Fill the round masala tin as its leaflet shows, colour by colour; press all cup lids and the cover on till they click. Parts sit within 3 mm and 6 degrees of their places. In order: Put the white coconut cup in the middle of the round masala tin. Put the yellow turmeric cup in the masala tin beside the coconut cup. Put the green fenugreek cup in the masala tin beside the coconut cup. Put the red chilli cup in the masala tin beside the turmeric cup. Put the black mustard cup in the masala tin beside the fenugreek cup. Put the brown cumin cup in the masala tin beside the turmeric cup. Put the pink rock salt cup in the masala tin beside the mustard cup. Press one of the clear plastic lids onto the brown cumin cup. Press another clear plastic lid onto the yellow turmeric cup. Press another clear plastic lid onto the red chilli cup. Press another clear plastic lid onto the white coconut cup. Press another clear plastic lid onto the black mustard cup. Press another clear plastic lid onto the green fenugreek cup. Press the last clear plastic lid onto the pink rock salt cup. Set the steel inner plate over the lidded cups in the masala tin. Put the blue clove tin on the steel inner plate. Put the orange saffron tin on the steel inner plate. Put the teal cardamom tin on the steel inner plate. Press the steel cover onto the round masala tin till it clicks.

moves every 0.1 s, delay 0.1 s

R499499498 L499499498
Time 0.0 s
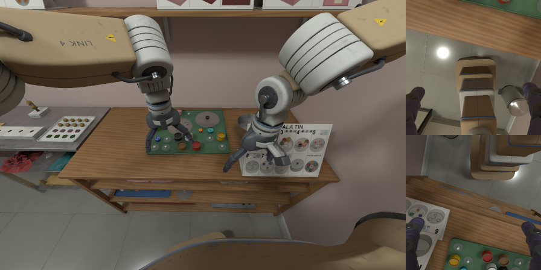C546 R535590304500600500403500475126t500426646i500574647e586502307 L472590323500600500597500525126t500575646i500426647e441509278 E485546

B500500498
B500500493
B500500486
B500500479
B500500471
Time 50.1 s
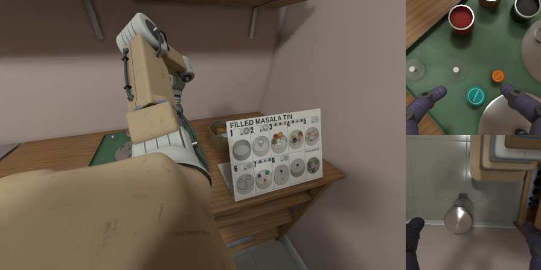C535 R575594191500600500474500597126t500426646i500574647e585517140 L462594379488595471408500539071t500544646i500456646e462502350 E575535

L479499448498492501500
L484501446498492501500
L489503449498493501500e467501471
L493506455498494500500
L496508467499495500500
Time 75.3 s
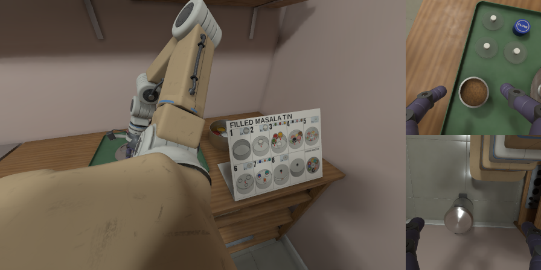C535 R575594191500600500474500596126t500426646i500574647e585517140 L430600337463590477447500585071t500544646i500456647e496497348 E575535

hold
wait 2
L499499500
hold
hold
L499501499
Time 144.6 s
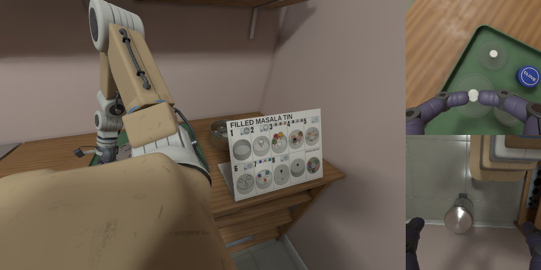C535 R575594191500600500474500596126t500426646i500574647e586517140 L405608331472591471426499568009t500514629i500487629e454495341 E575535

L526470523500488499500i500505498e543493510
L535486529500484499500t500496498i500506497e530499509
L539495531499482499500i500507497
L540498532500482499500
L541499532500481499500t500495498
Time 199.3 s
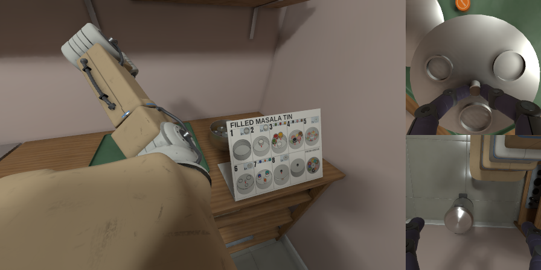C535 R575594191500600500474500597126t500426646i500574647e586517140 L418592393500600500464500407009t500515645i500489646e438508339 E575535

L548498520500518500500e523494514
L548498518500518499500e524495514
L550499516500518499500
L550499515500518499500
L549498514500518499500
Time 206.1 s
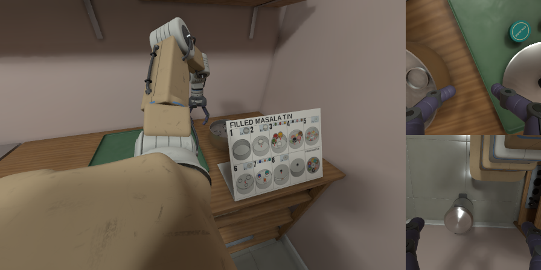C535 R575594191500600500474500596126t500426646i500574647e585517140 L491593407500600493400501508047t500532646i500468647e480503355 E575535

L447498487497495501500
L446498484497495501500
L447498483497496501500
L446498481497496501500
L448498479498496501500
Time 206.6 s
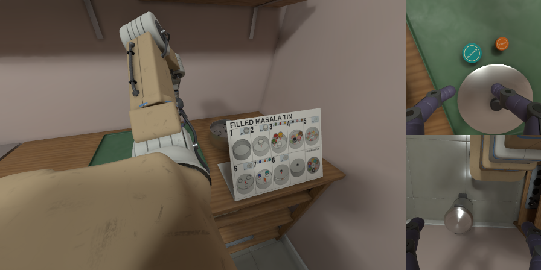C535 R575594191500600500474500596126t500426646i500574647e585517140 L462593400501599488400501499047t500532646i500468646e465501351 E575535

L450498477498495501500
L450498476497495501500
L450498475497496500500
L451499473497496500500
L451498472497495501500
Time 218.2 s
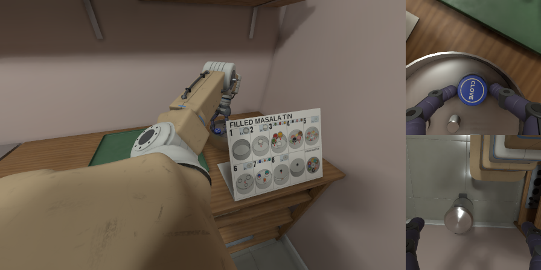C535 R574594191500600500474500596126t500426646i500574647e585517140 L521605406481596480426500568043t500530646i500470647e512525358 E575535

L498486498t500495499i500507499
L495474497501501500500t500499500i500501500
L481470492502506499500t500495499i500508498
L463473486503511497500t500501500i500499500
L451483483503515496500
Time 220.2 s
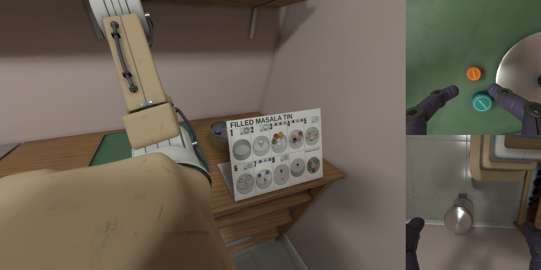C535 R575594191500600500474500596126t500426646i500574647e585517140 L449603384500600500496500600038t500528646i500473646e459493340 E575535

hold
hold
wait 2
L500499499
L500499500
hold
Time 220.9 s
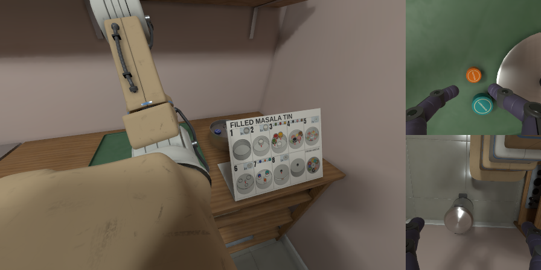C535 R575594191500600500474500596126t500426646i500574647e585517140 L449604384500600500496500600038t500528646i500473646e458493341 E575535

hold
hold
L500506498
L500515499
L500524499
L500527499
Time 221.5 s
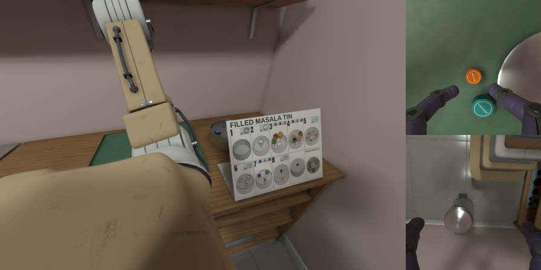C535 R575594191500600500474500596126t500426646i500574647e585517140 L449607384500600500496500600038t500528646i500473646e458495343 E575535

L500523499
L499516499t500499499
L499510498t500495499i500506499
L500505498t500499500i500500501
Lt500495499i500507499
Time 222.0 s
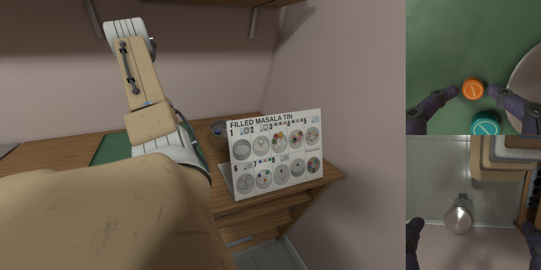C535 R575594191500600500474500596126t500426646i500574647e585517140 L449619384500600500496500600036t500526646i500474646e456503348 E575535

Lt500501501i500499501
Lt500496500i500504500
Lt500497501i500504501
Lt500495500
Lt500499500i500501500
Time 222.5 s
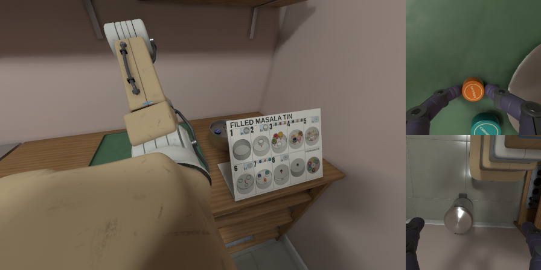C535 R575594191500600500474500597126t500426646i500574647e585517140 L449620384500600500496500600028t500522646i500478647e456503348 E575535

Lt500495498i500508497
Lt500490496i500515494
Lt500487495i500520492
Li500519493
Lt500487496i500519493
hold
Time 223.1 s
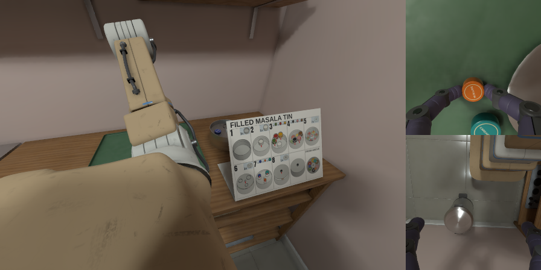C535 R575594191500600500474500596126t500426646i500574647e585517140 L449620384500600500496500600024t500521645i500480646e456503348 E575535

hold
L499487499
L499473499
L500460499
L503453500500501500500
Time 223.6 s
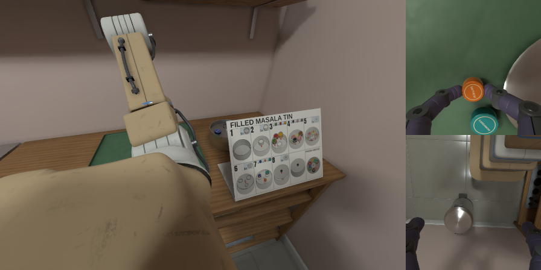C535 R575594191500600500474500597126t500426646i500574647e585517140 L449614384500600500496500600024t500520646i500480646e457499346 E575535

L514455505500503500500
L527462510500506500500
L538477514499509500500
L544490516499511500500
L548497516500512499500
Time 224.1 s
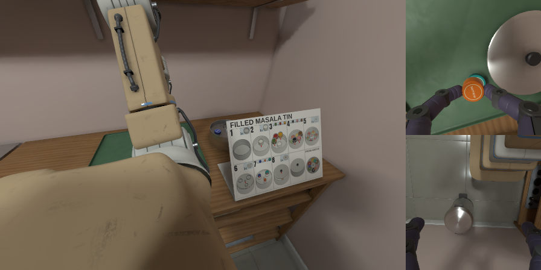C535 R575594191500600500474500597126t500426646i500574647e585517140 L460595388499600500504500600024t500520646i500480646e465489339 E575535

L549498514500512499500
L548498512500511499500
L549498511500511499500
L549498510501512499500
L550499509501512500500
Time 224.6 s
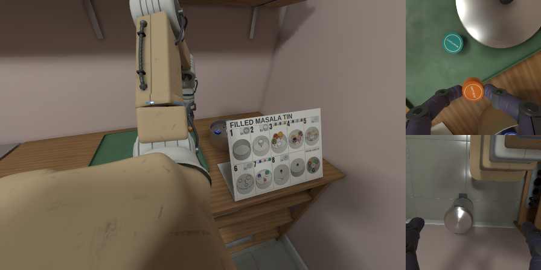C535 R575594191500600500474500596126t500426646i500574647e585517140 L486594396500600500526501597024t500520646i500480646e478492345 E575535

L550499507501512500500
L550498506500512499500
L549498504500512499500
L549499503500512499500
L551498501501513499500
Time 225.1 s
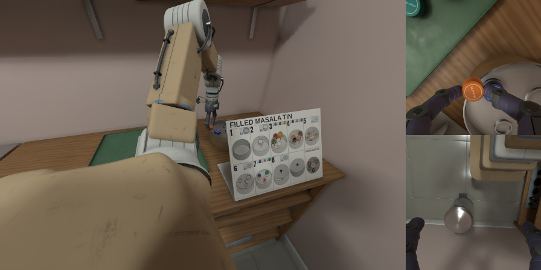C535 R575594191500600500474500596126t500426646i500574647e585517140 L513594400499600500547501588024t500520646i500480646e493496348 E575535

L550498500501512499500
L544498498500511499500
L537498497500509499500
L528498497500507499500
L519498497501505499500
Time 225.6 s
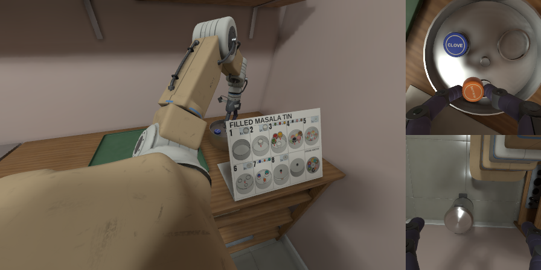C535 R574594191500600500474500597126t500426646i500574647e585517140 L538594400499600500564501577024t500520646i500480646e508503348 E575535

L509498498
hold
hold
hold
hold
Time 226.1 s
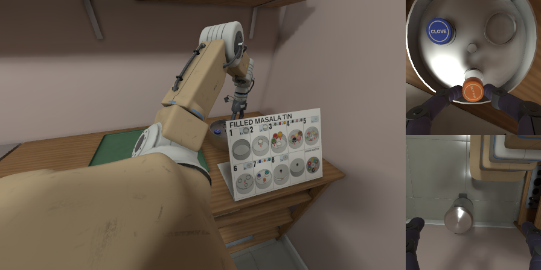C535 R574594191500600500474500596126t500426646i500574647e585517140 L543594400500600500568500574024t500520646i500480646e511504348 E575535

L500510498
L500521497
L500521498
L500516498
L499509498
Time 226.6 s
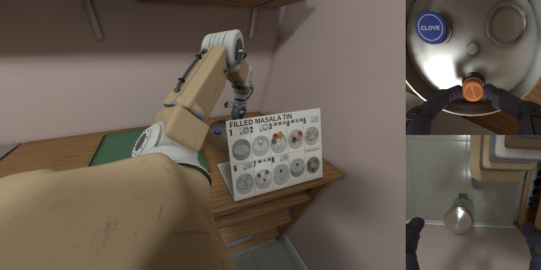C535 R574594191500600500474500597126t500426646i500574647e585517140 L544602400500600500568500574024t500520646i500480646e512508350 E575535

L498505498
L499501499
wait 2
Lt500493498i500510497
Lt500501500i500501500
Lt500502500i500498500
Lt500504500i500496500
Lt500503500
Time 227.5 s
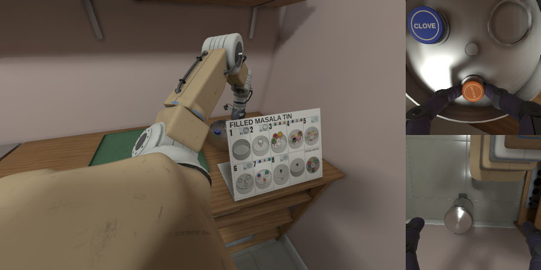C535 R574594191500600500474500597126t500426646i500574647e585517140 L544605400500600500568500574027t500522646i500478646e513509351 E575535

hold
Lt500502500
Li500499500
L499492498t500511500i500490500
L498481498i500490500
L489473497500500501500
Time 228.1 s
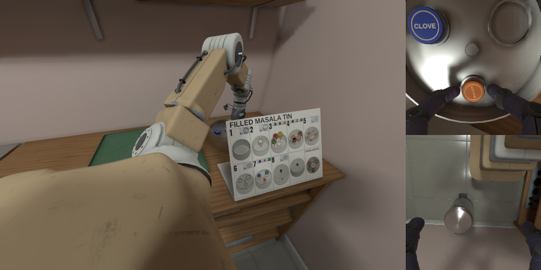C535 R574594191500600500474500596126t500426646i500574647e585517140 L544604400500600500568500574038t500528646i500473646e512509350 E575535

L474473494501500502500i500496500
L461479493503500503500e479476492
L453488492503500504500e471480497
L452495491503500504500e468487501
L450498491503500505500e464490501
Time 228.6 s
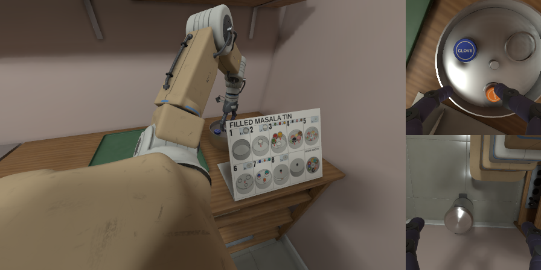C535 R574594191500600500474500597126t500426646i500574647e585517140 L529594398497600504568499574054t500536646i500465646e502498347 E575535

L450499490503500505500e463494502
L449498490503500505500e459497502
L449498491503500505500e458501502
L450499491503500505500e459504500
L451499491504500505500e465501495
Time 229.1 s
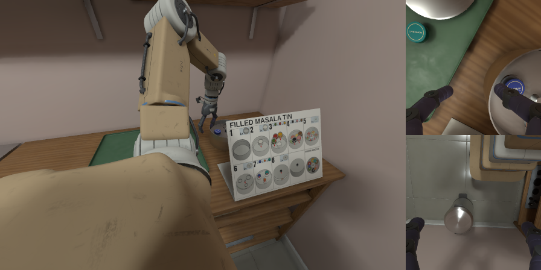C535 R575594191500600500474500596126t500426646i500574647e585517140 L503593394490599510568499574054t500536646i500465646e479494347 E575535

L450499491504500505500e467500492
L449501490503500505500e468501491
L451505491503500505500e472502491
L457510492503500504500e480502493
L466516493503500503500
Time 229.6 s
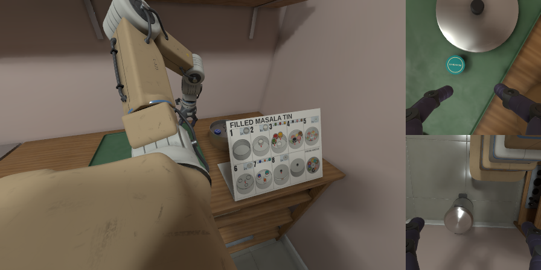C535 R575594191500600500474500597126t500426646i500574647e585517140 L477595390483597516568500573054t500536646i500465646e460495343 E575535

L478518496502500502500
L488518497
L494512498
L498504498500500501500
hold
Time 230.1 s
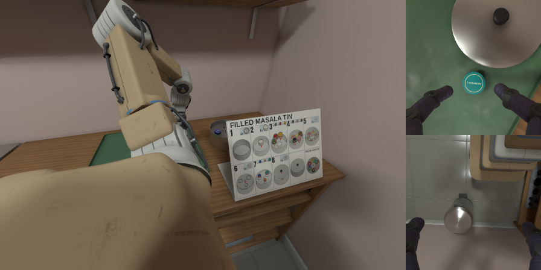C535 R575594191500600500474500596126t500426646i500574647e585517140 L466604388480596519568500573054t500536646i500465646e455498344 E575535

hold
hold
L500507499
L500516499
L500523499
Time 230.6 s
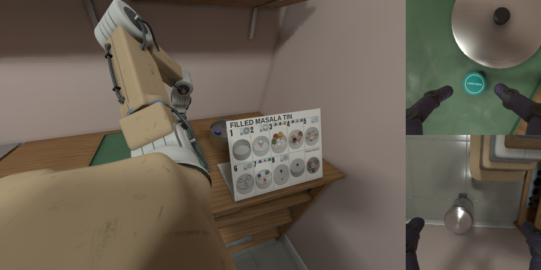C535 R575594191500600500474500596126t500426646i500574647e585517140 L466606388480596518568500573054t500536646i500465646e455499345 E575535

L500526498
L500524498
L499517499t500499500i500501500
L499510499t500495499i500507499
L499505498t500499500i500501500
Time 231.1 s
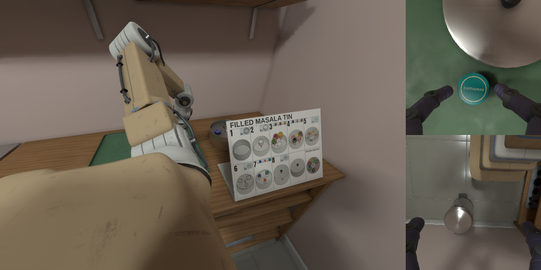C535 R575594191500600500474500596126t500426646i500574647e585517140 L466618388480596518568501573054t500536646i500465646e456507351 E575535

Lt500494499i500508499
Lt500501501i500498501
hold
Lt500496501i500504501
Lt500495500i500505500
Lt500494500i500506500
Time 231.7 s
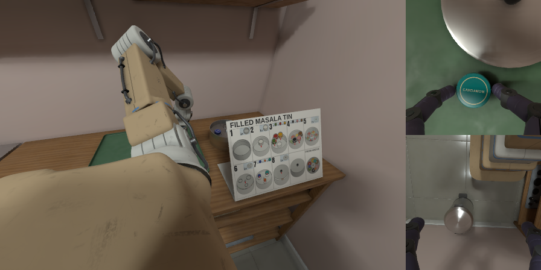C535 R575594191500600500474500597126t500426646i500574647e585517140 L466620388480596518568500573047t500532646i500468647e457508352 E575535

Lt500497499i500504499
Lt500492498i500512497
Lt500487496i500519494
Lt500486496i500521493
Lt500486496i500521494
Lt500486496i500521494
hold
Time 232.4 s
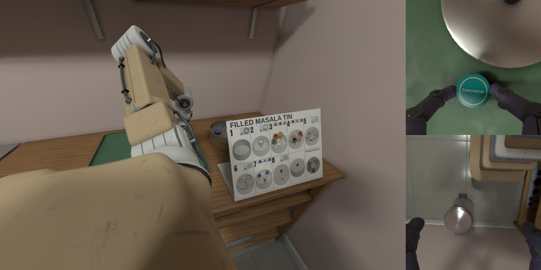C535 R575594191500600500474500596126t500426646i500574647e585517140 L466620388480596518568500573040t500528646i500472646e456508352 E575535

hold
L500486499
L500472499
L500459499
L503451501500501500500
L514453506500505500500
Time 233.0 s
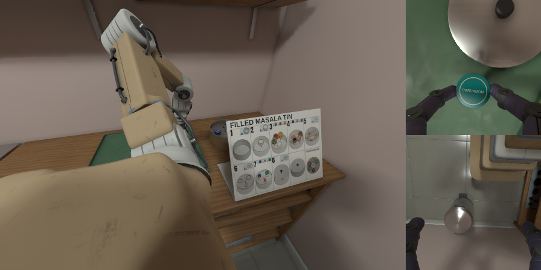C535 R575594191500600500474500596126t500426646i500574647e585517140 L467607388480596519568500573040t500528646i500472646e456501347 E575535

L527463512500509500500
L538478518500512500500
L545491522500514500500
L547498523500515500500
L546498522500516499500
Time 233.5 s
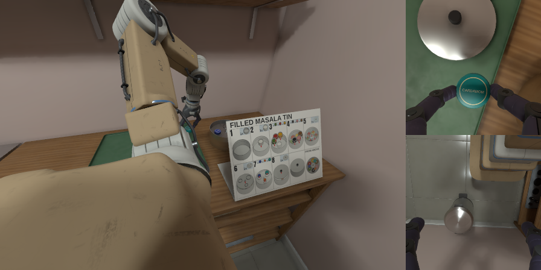C535 R575594191500600500474500596126t500426646i500574647e585517140 L485594397483596522581501558040t500528646i500472646e464495346 E575535

L547498521500516499500
L547498522501516499500
L547498522501516499500
L548499522501515499500
L548499523501516500500
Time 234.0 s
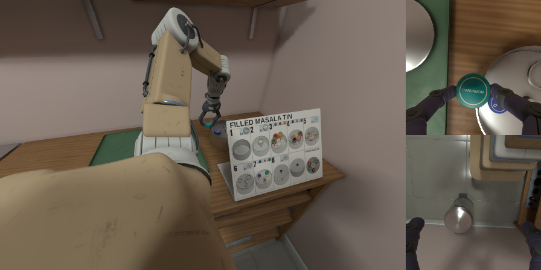C535 R575594191500600500474500597126t500426646i500574647e585517140 L511594409491596525595501532040t500528646i500472646e482500353 E575535

L547498523501516500500
L542497520501514499500
L535497516501512499500
L525497512501509499500
L518497508501506499500
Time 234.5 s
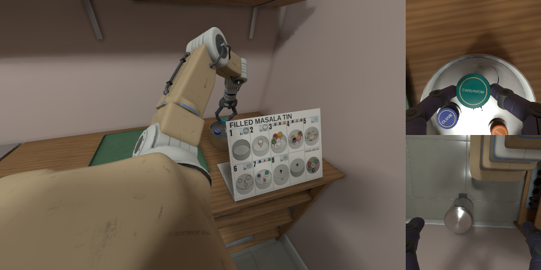C535 R574594191500600500474500596126t500426646i500574647e585517140 L533594420497596527600501508040t500528646i500472646e503508354 E575535

L509498504501503499500
hold
hold
hold
hold
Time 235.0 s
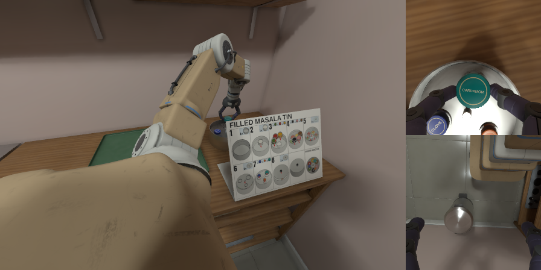C535 R574594191500600500474500596126t500426646i500574647e585517140 L537594422499596528600500504040t500528646i500472646e507511354 E575535

hold
L499497498
hold
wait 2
L498510499
L498521499
